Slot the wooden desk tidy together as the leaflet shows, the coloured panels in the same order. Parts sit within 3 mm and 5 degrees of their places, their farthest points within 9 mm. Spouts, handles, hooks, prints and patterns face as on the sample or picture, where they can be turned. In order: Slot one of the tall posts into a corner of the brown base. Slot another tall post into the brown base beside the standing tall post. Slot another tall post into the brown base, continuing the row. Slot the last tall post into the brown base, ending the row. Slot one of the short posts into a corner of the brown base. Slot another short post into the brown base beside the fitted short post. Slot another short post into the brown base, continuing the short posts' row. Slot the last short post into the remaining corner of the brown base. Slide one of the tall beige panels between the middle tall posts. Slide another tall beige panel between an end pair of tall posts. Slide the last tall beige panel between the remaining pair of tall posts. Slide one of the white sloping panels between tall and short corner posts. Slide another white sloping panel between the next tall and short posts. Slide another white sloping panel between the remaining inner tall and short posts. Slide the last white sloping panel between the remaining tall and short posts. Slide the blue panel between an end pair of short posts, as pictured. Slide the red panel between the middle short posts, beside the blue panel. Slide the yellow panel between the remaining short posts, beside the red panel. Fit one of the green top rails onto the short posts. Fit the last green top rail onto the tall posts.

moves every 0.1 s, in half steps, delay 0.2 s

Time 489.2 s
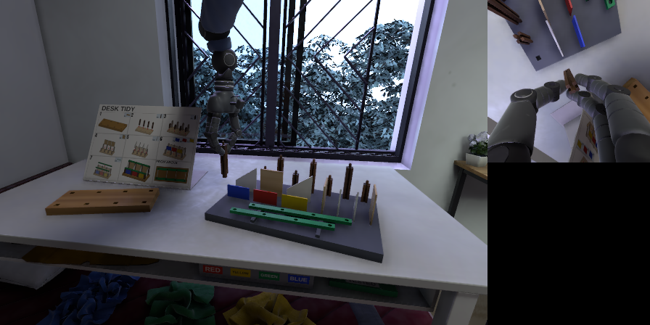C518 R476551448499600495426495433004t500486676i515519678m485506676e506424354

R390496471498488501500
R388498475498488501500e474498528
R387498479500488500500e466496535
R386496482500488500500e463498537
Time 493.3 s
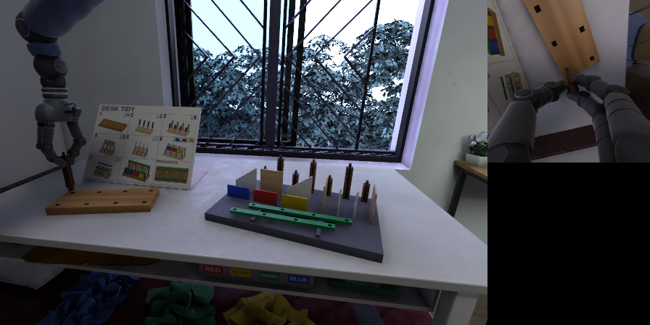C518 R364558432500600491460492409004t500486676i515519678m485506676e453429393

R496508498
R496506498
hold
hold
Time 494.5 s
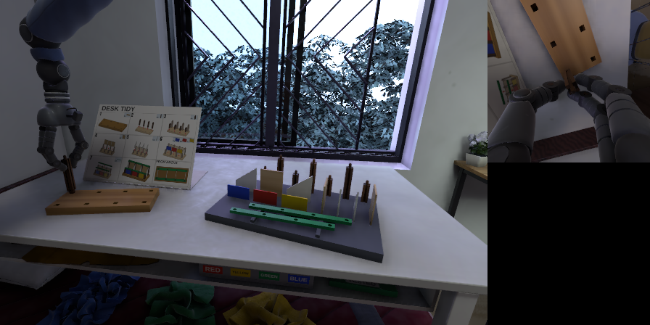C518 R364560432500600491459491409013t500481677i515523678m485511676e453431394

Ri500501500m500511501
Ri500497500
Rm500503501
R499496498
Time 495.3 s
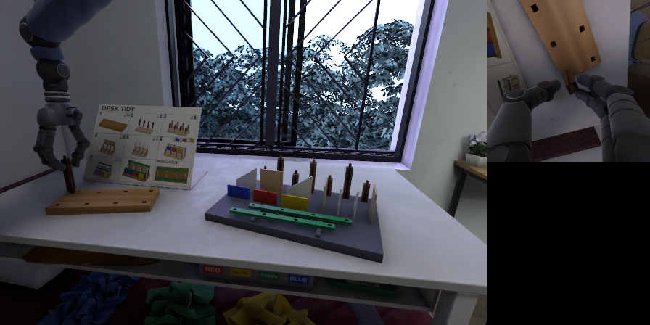C518 R364559432500600491459491409027t500475677i515524678m485524678e453430393

R497448497e503464492
R498450494504500499500
R496464490510500496500
R493478480516500494500
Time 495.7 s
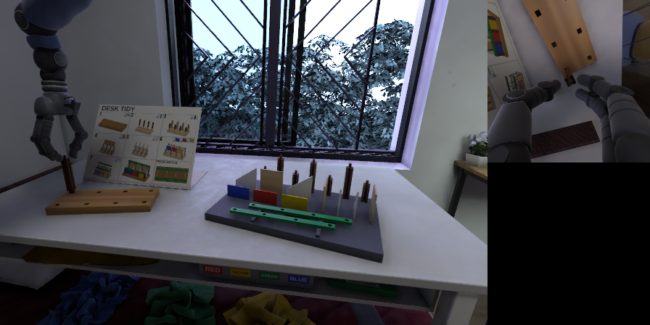C518 R364549432500600493459494409027t500475677i515524678m485524678e454423392

R490486474522500492500
R491492471523500490500
R492494473522500492500
R492498478519498494500
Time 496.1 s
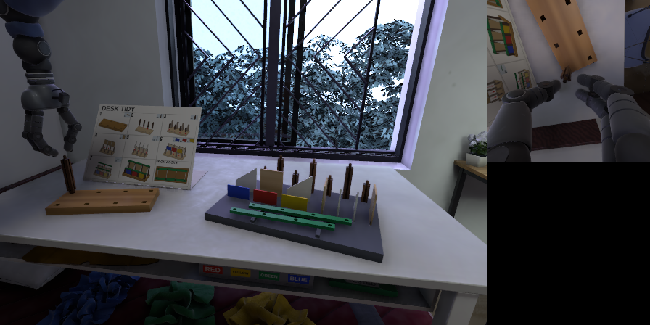C518 R363547428505600506459508409027t500475677i515524678m485524678e453419391

R494502484514498495500
R496510490507500496500
R496514495
R496516498
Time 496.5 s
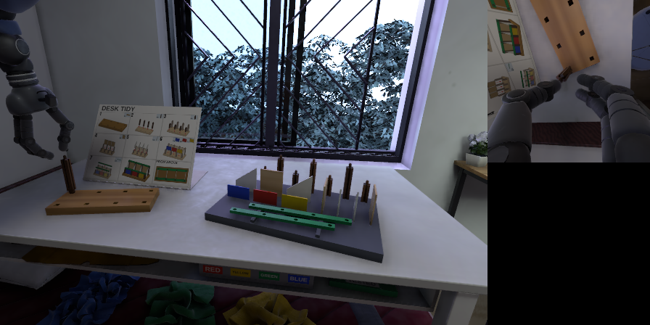C518 R363548425509598517460519410027t500475677i515524678m485524678e451417391

R499514498
R499512498
R497512497
R497516497e495510504
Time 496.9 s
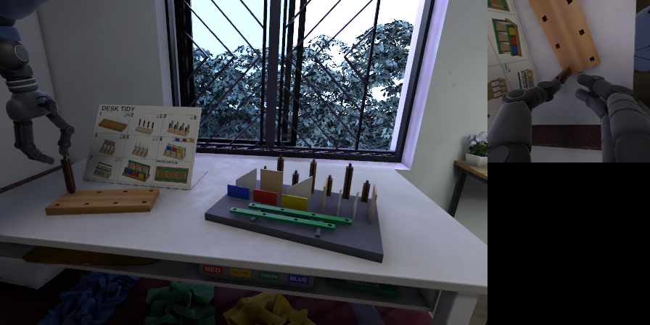C518 R363551425509598517460519410027t500475676i515524678m485524678e451419392

R499518498
R499518498t500499501
R499520498
Rt500498502
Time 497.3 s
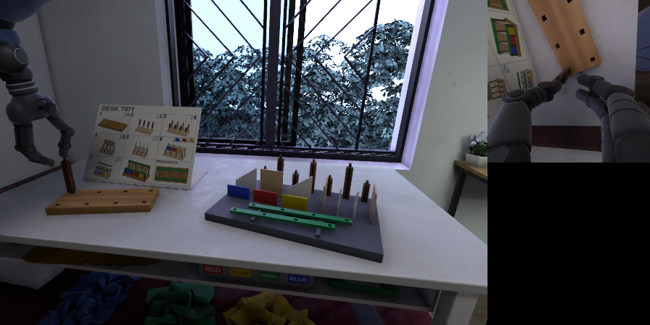C518 R363552425509598518460520411026t500476675i515524678m485524678e450420393

hold
Rt500498502
Rt500498502
hold
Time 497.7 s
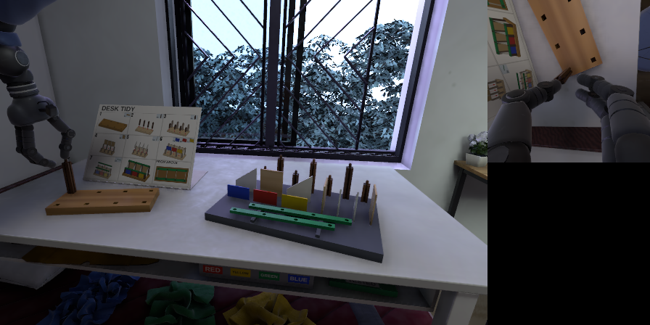C518 R363553425509598518460520411027t500475676i515524678m485524678e450420393

R497506497
R497502497
R497498497
R497492497
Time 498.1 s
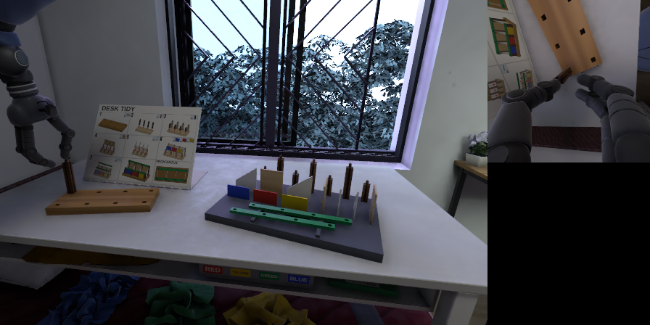C518 R363553425509598518460520411028t500474677i515524678m485524678e450420393

R497490497
R497488497
R502484499t500501499
R508478501
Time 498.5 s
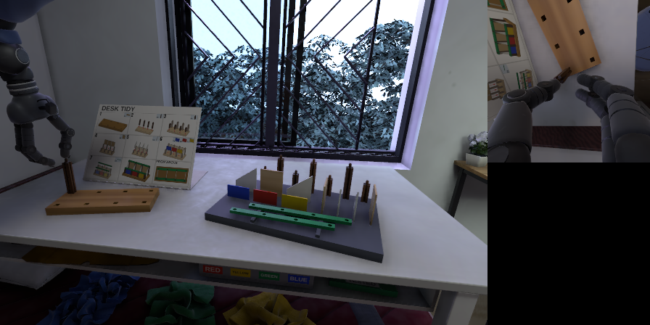C518 R363551424508598517460519410029t500473678i515524678m485524678e450419392

R532474504500502500500
R558474508497504500500
R581480511496506501500e569488464
R598486515496506501500
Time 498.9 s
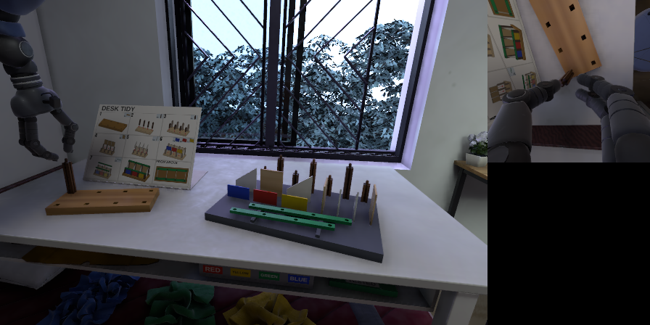C518 R370547425509598516459518411027t500474677i515524678m485524678e457416388

R608490515496508501500
R609494516496508501500
R609498516496508501500e580504449
R608498515496506501500e574504448
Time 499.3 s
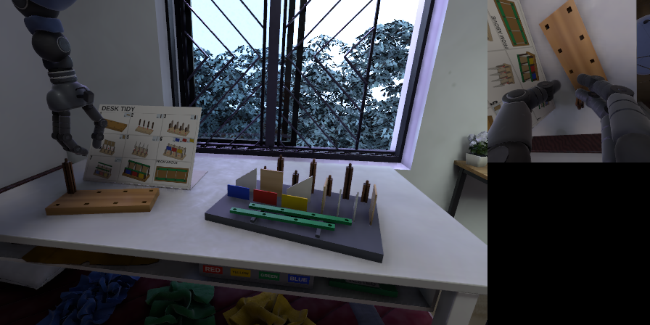C518 R392545429508599513454515413027t500474677i515524678m485524678e475415378

R608496515496506501500e569502448
R608498515496508501500
R610498513496508501500
R611498515496508501500
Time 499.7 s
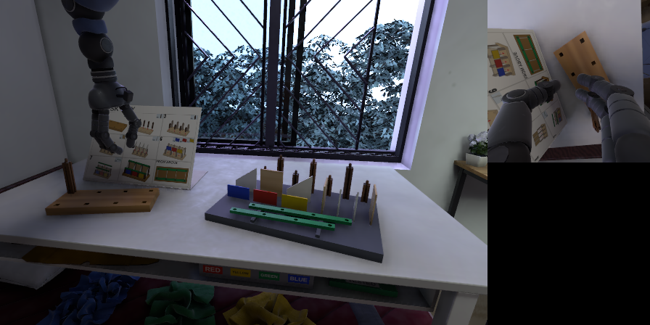C518 R418545433507599508449510415027t500474677i515524678m485524678e490415367

R609498516497508500500e548506455
R609498516497508500500e543504458
R608496515496506501500e540508460
R610498513496506501500e535512464
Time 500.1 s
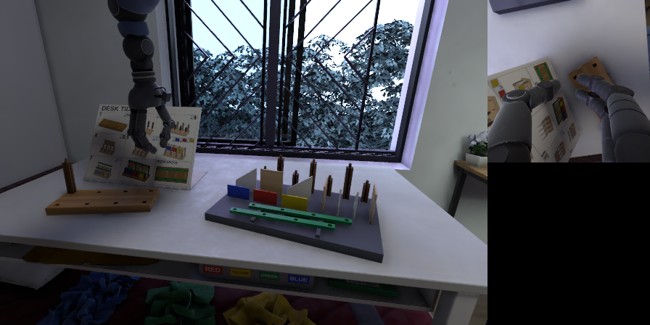C518 R442545436505600505444507417027t500474677i515524678m485524678e501416357

R610498513496508501500e532508464
R608498515497508500500e526512472
R608496515497506500500e523510475
R608496515496506501500e518510481
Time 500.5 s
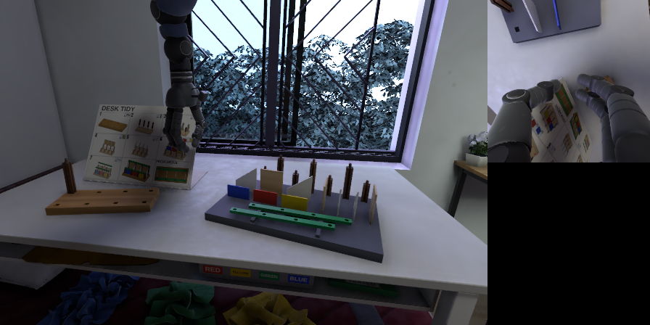C518 R465545440504600501440504420027t500474677i515524678m485524678e508418349

R608496515496508501500e514510485
R605498514497508500500e511512491
R608498515497508500500e507516496
R608496515497506503500e503514503
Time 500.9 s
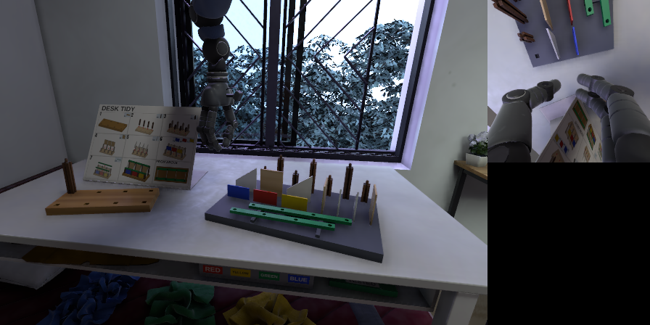C518 R489545443502600498436500423027t500474677i515524678m485524678e511419345

R610498513497506503500
R607498513497508500500
R600502511497508500500
R587504512497506500500
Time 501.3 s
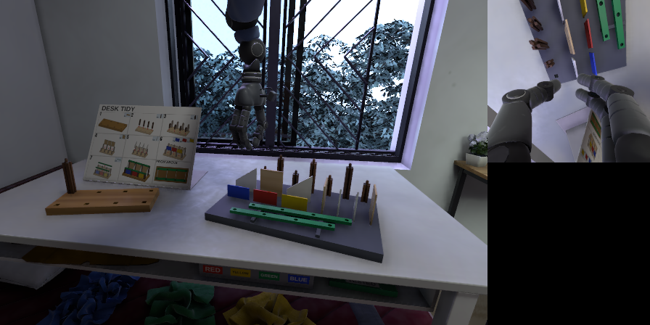C518 R512545446500600495432496427027t500474677i515524678m485524678e512422345

R570506511
R553508507499504498500
R531510502
R514508501
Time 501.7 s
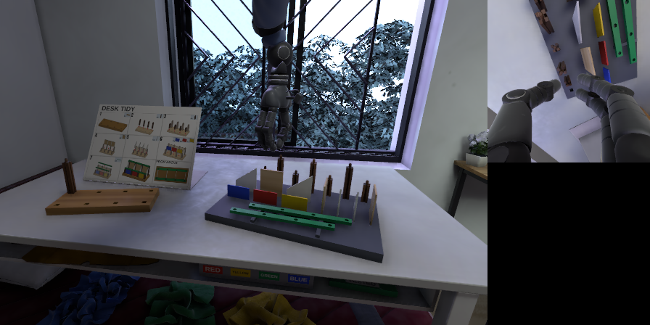C518 R526547448498600494430494429027t500474677i515524678m485524678e510426349

hold
hold
hold
hold
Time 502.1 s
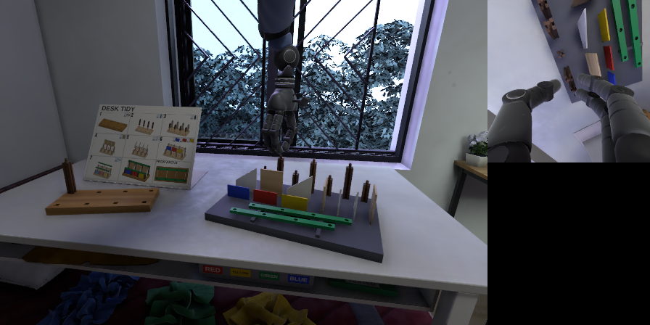C518 R528549449499600494429495429027t500474677i515524678m485524678e510427350

hold
hold
R496496498
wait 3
R496504498500502500500
R494514500501504502500
R496528498
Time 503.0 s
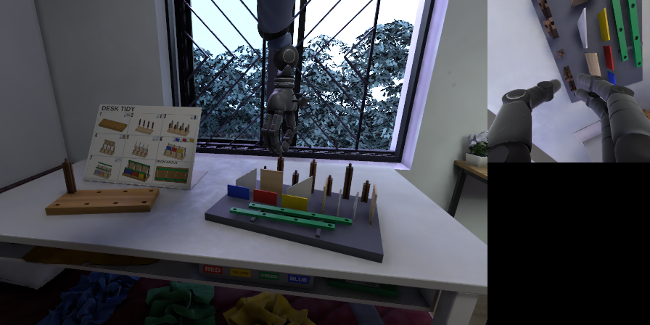C518 R528549449499600494429495430027t500474677i515524678m485524678e510427350

R499540498e493530517
R497542500
R496538498
R497526497
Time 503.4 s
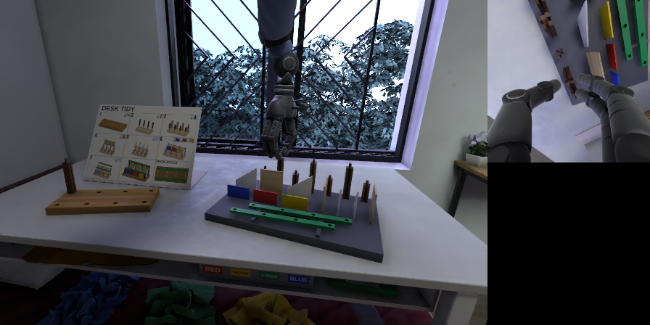C518 R528556449498600494428494431027t500474677i515524678m485524678e510432351

R497514497
R497504497
R497500497
hold
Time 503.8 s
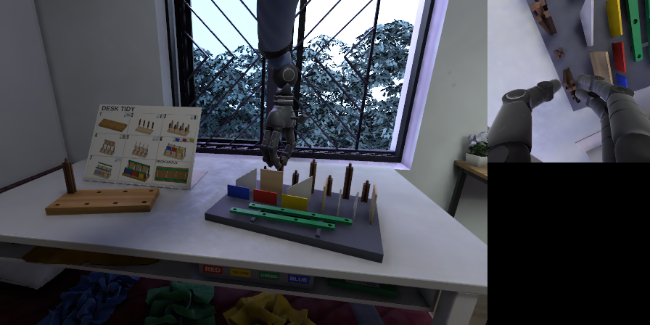C518 R527562449498600494428495431027t500474677i515524678m485524678e510434352

Rt500505500i500496500m500495500
Rt500506500i500495500
Rt500506500m500494500
Rt500506500i500495500m500494500
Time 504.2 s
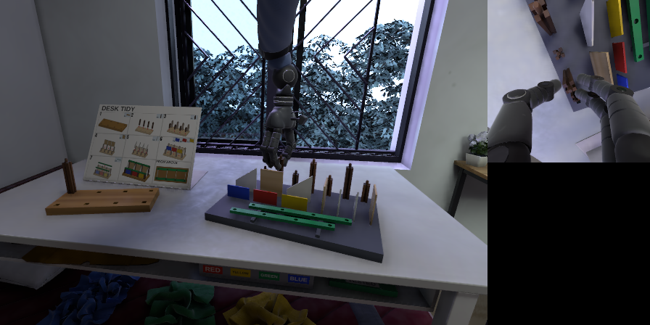C518 R527562449498600495428495430021t500478677i515522678m485521678e510434352

Rt500506500i500495500m500494500
Rt500506500i500495500m500494500
Rt500501500i500500499m500494500
Ri500500499m500494499
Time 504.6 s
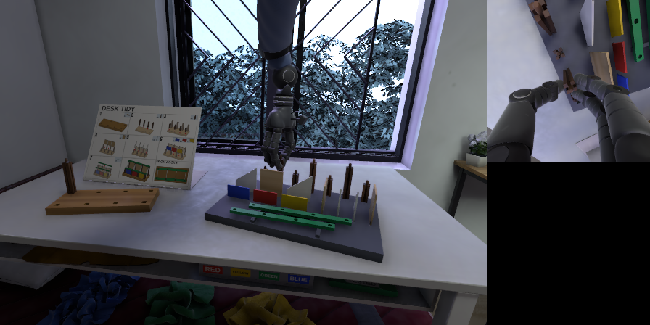C518 R527562449498600495428495430010t500484677i515518679m485514678e510434352

Rm500494499
Rt500504498i500497499m500499499
Rt500508497i500495499m500498499
Rt500508497i500494499
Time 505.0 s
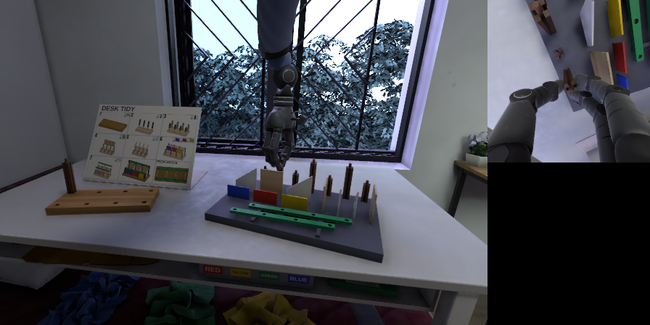C518 R527562449498600495428495430008t500483677i515519678m485508678e510434352

R497494500m500498499
R497486500i500493498
R496474498
R497456497t500504499
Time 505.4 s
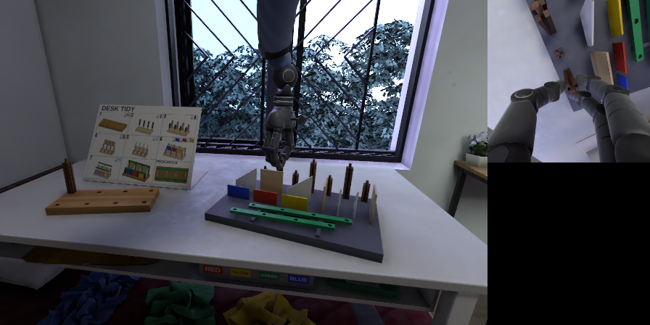C518 R527561449498600494428495430004t500486676i515519679m485507677e510434352

R493440498
R482422497500498500500
R466412498
R439416494499496498500e490452495
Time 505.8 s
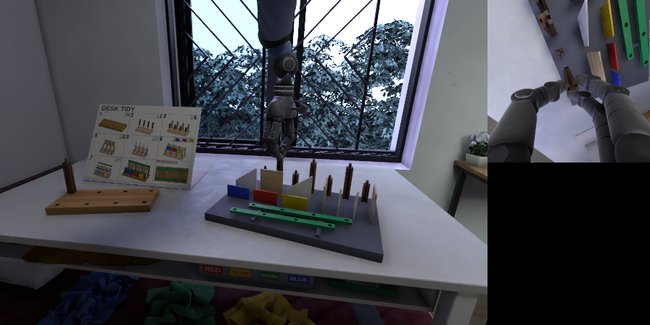C518 R525547449498600495429495430004t500486677i515519679m485507676e511428349

R417434490499492498500e490458498
R400460489498490501500e492472499
R392482488498492501500
R387500489498492501500
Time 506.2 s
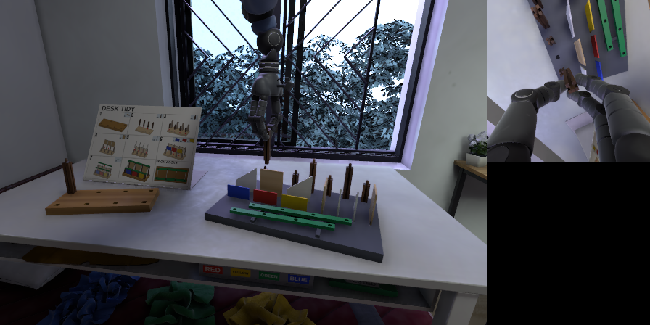C518 R508536447499600495433496426004t500486677i515519679m485507676e510417346

R387508489498490501500t500505498i500492497
R389512488498490501500
R386512488498490501500e484508524
R386512488500490500500e481506527
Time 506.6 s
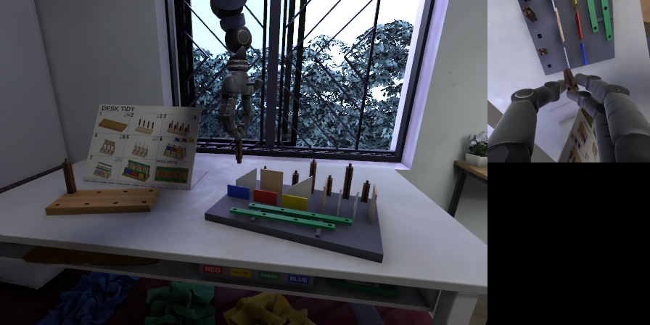C518 R487538445500600494437495422004t500486677i515519678m485507676e509416348

R386512488501490502500e480506528
R389512488500492503500e478508530
R389510488500492503500
R389512488498490501500
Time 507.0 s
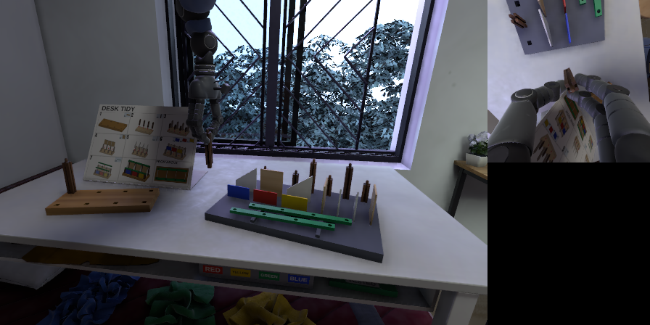C518 R461542442500600494443495418004t500486677i515518678m485507676e504416353

R386512488500490500500
R386512488500490500500e463512543
R388512487498490501500e460508543
R388512487498490501500e454508545
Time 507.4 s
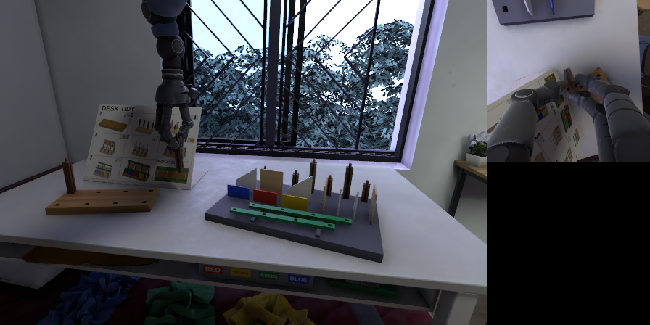C518 R438545439501600494449495414004t500486677i515518678m485507676e497418361

R390510490501492502500
R386512488501492502500
R389512488500490500500
R388514487498490501500e440512550
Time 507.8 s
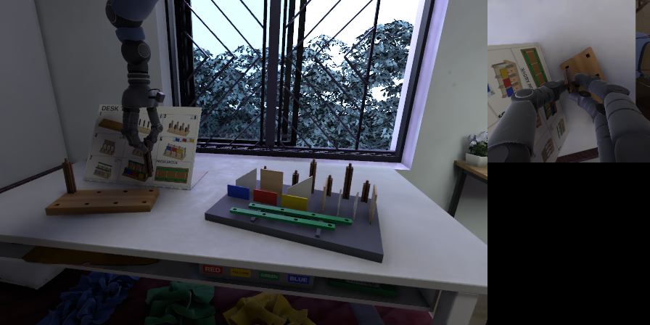C518 R418547437501600494454495411004t500486677i515518678m485507676e487419370

R390514490498492501500e439514548
R400516489500492500500e445520543
R413518488500492500500e452522536
R430520489501494502500e460524530
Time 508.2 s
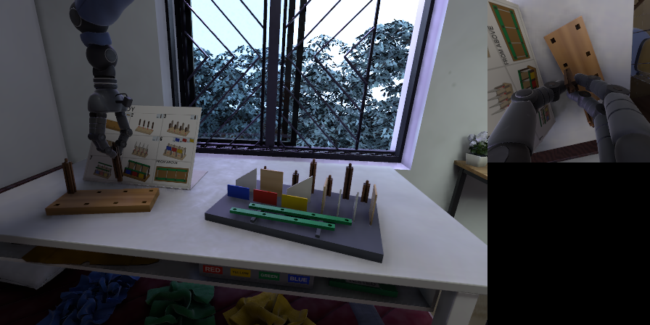C518 R395551435502600494460495408004t500486677i515518678m485507676e474422381

R447520493501496502500e467520523
R468518496
R482514497
hold
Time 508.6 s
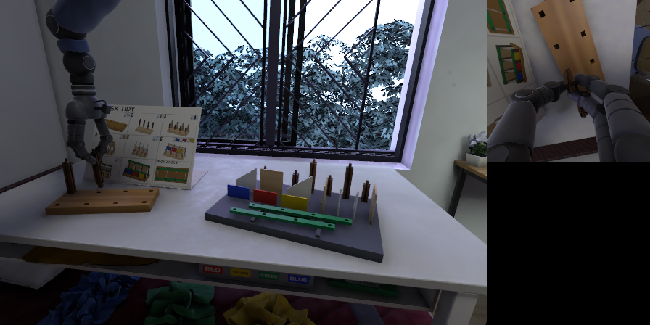C518 R384556434502600494463495407004t500486677i515518678m485507676e467425386

hold
R499498498
hold
hold
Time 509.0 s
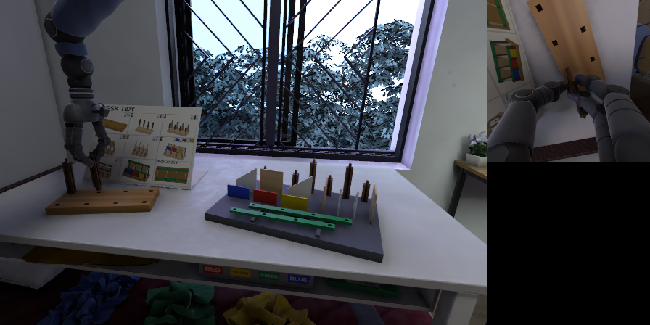C518 R383557434501600494463495407004t500486677i515518678m485507676e466426386

hold
hold
R500498500
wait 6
R497500500497498500500
R497502503496498501500
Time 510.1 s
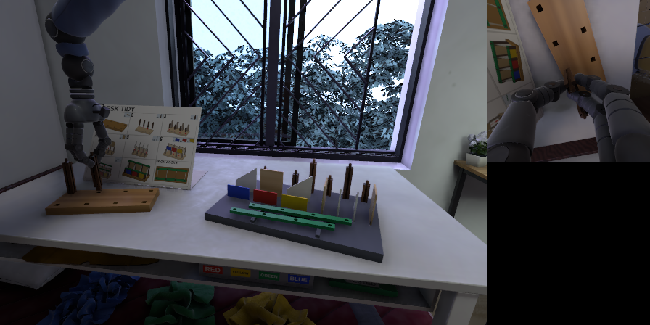C518 R384557434501600494463495407004t500486677i515518678m485507676e467426386

R495504504496500501500
R497504503496500501500
R497506500
R497506500
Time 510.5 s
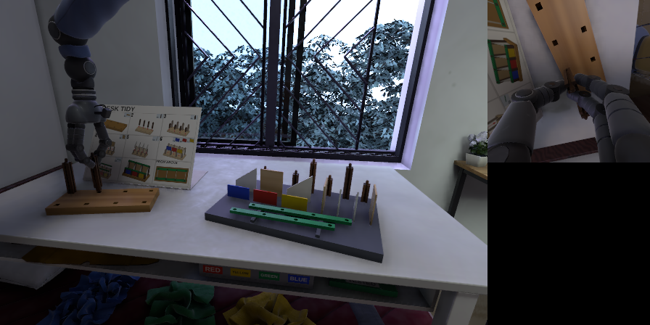C518 R384559434500600490464491407004t500486677i515518678m485507676e466428387

R497506500
R497504500
hold
hold
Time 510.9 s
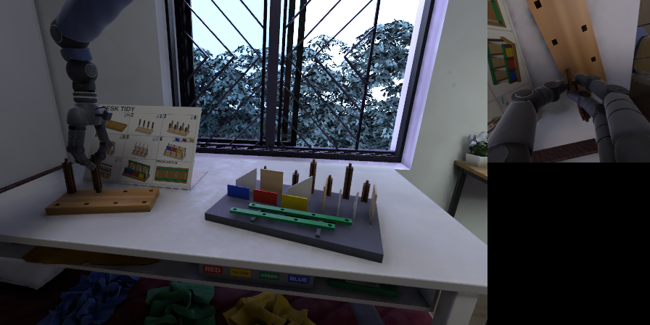C518 R383560435500600490464491407004t500486676i515518678m485507676e465429387

R499496498
R499490498
R497486497
R497486497
R497490500
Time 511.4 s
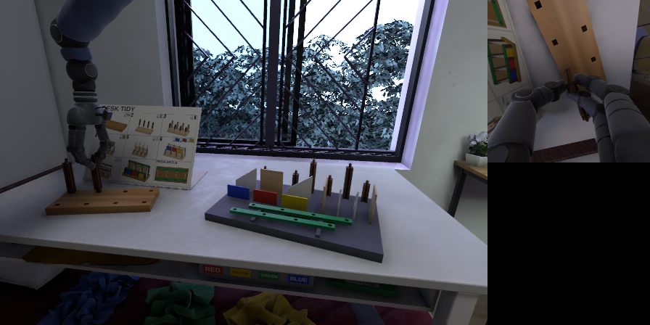C518 R384559434500600490464491407004t500486677i515518678m485507676e466428387

R497496500
hold
hold
hold
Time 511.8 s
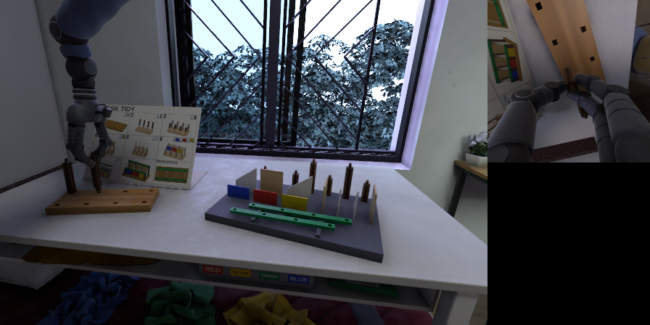C518 R383558434500600490464491407004t500486677i515518678m485507676e466428387

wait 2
R499498498501500502500
R499502498
R499506498503500500500
R499506498
R499506498
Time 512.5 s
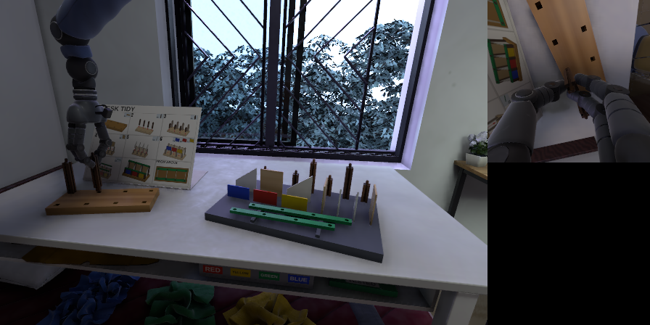C518 R384558434499600491464491407004t500486677i515518678m485507676e467428387

R496506498
hold
hold
R499500498
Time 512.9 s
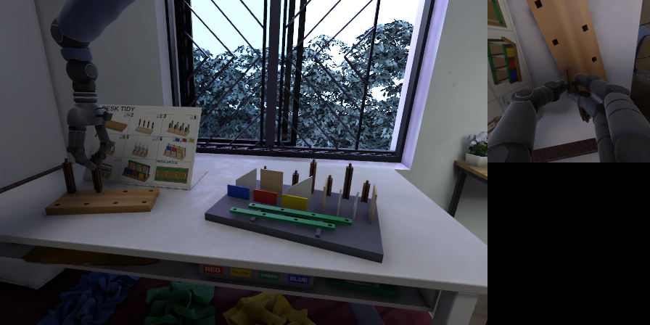C518 R383560434500600492464492407004t500486676i515518678m485507676e466429387

hold
Rt500503499i500494498
Rt500501500i500498500
Rt500499500i500501500m500501500
Rt500498500i500502500m500503500
Rt500496500i500503500m500504500
Rt500496500i500504500m500505500
Rt500490500i500509500m500513501
Rt500492500i500505500m500513502
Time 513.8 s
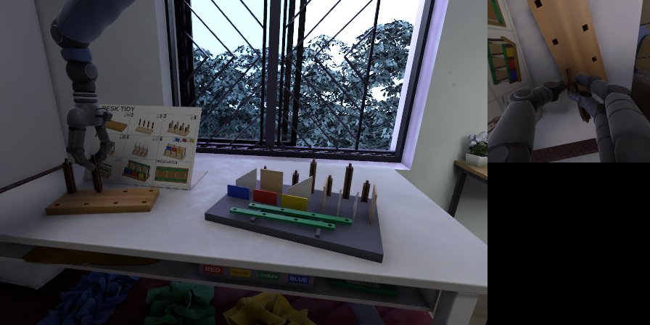C518 R384560434500600492464492407011t500482677i515522678m485510676e467429387

Ri500501500
Ri500497500
R499496498m500502500
hold
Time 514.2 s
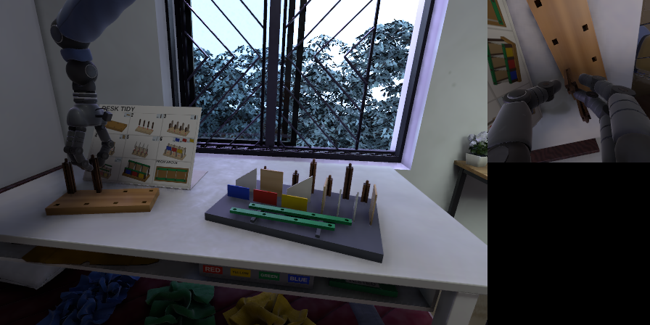C518 R384560434500600492464492407027t500475677i515526678m485522678e467429387

R497494500m500501500
R496486498
R496476498
R499460498
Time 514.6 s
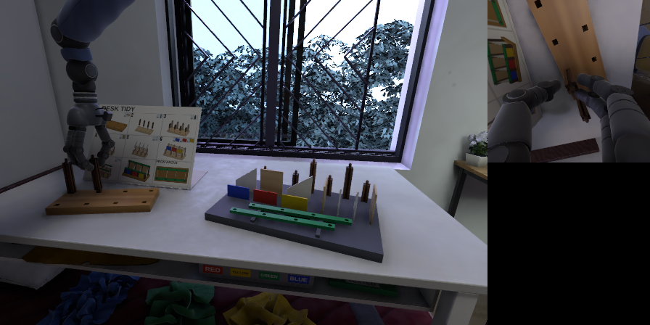C518 R384559434500600492464492407027t500474677i515524678m485523678e467428387

R499450498
R498452494504500499500
R495464488509500498500e506472489
R494476481514500495500
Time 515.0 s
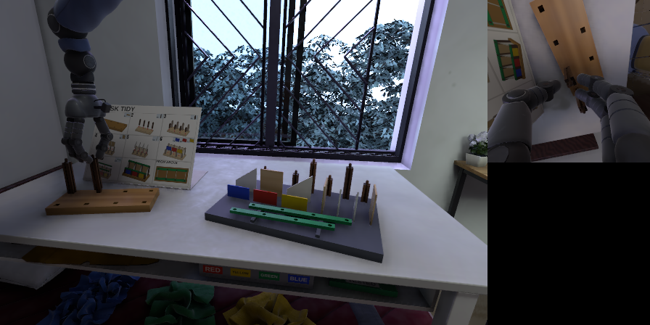C518 R384551434500600493464494407027t500474677i515524678m485524678e468423385

R495486476520500493500
R493492471525500492500
R493492474522500492500
R494496478518500493500
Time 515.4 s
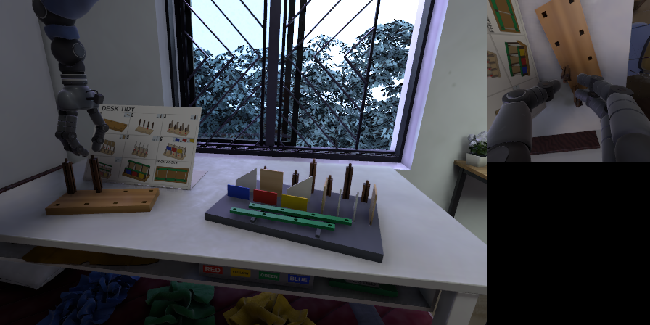C518 R383547430504600507464508407027t500474677i515524678m485524678e470418382

R494502484515500495500
R495510491
R498516494
R497516497
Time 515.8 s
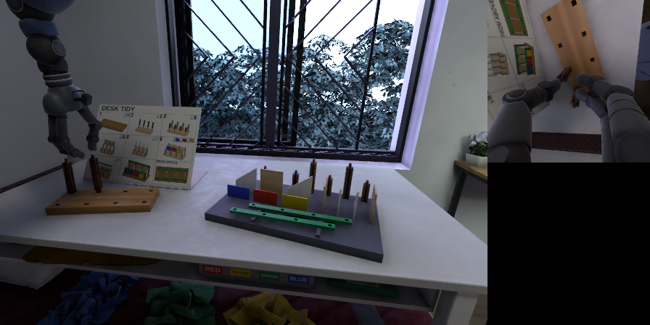C518 R383547427507598517465519408027t500474677i515524678m485524678e469417383

R499514498
R497510500502500499500
R497512497
R497516497
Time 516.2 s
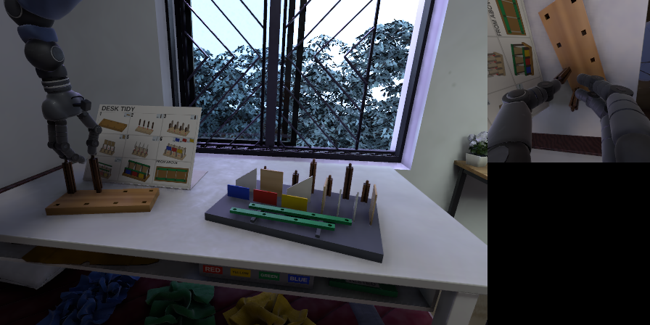C518 R383551427507598517464519408027t500475677i515524678m485524678e469419383

R499518498
R499518498
R500518497
R500516497
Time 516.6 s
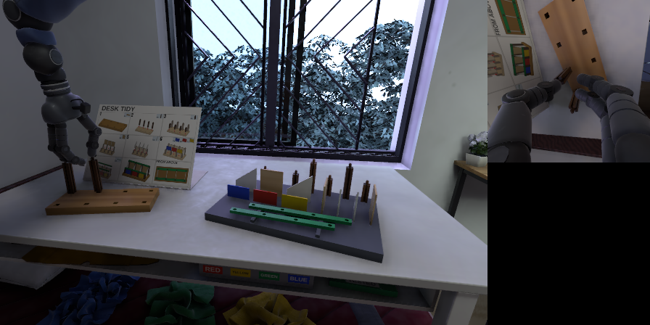C518 R382553427508598519465521409026t500475676i515524678m485524678e468421384

hold
hold
Rt500498502
hold
hold
